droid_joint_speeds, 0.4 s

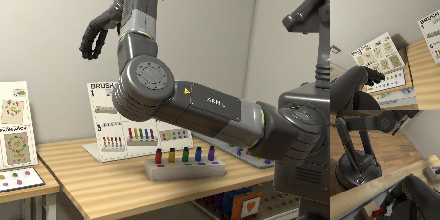R joints 102 106 -104 83 121 -102 -121, 202 -579 63, 0 0 -100, -16 99 0, 0, tips 15 35 124, 16 57 125, 6 44 72, -10 40 64, -21 40 57. L joints 116 49 -61 90 -101 106 -143, 498 280 418, 0 0 -100, -100 0 0, 96, tips 15 12 123, 21 -106 124, 4 -106 125, -13 -107 122, -28 -104 102. Torso joints 236. Base. Camera -176 999 543, 55 -80 -25, -81 -58 8

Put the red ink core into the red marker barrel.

[0.00, 0.00, 0.00, 0.02, 0.00, 0.01, 0.01, 1.00, 0.002, 0.003, 0.000, 0.002, -0.002, 0.002, 0.000, 0.001, -0.011, 0.000, 0.000, -0.010, 0.001, 0.001, -0.004, 0.00, 0.00, 0.00, 0.00, 0.00, 0.00, 0.00, 0.00, 0.000, 0.000, 0.000, 0.000, 0.000, 0.000, 0.000, 0.000, 0.000, 0.000, 0.000, 0.000, 0.000, 0.000, 0.000, 0.000, 0.000, 0.000, 0.000]
